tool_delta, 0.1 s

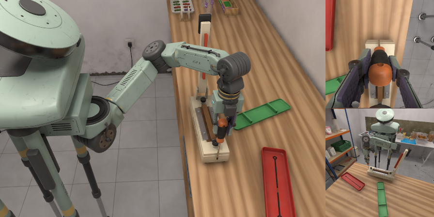R 188 693 650, 0 100 0, -100 0 -8, 31. Base. Camera 889, -1 68 73, 100 1 0

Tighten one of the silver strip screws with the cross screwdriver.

R501500467500500499491 B500500500
